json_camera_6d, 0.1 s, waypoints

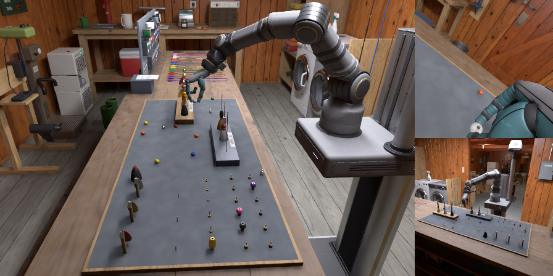R -46 -140 1086, 0 95 31, -100 0 -1, 5, tips 12 26 104, 13 51 105, 5 37 60. Base. Camera 535, 0 -89 -46
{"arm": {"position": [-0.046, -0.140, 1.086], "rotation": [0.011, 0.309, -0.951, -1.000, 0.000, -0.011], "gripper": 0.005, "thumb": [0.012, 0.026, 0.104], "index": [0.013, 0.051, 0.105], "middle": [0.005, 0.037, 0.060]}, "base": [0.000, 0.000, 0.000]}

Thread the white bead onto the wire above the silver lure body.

{"arm": {"position": [-0.023, -0.144, 1.062], "rotation": [0.261, 0.288, -0.921, -0.964, 0.119, -0.236], "gripper": 0.001, "thumb": [0.013, 0.029, 0.104], "index": [0.013, 0.049, 0.105], "middle": [0.005, 0.037, 0.060]}, "base": [0.000, 0.000, 0.000]}
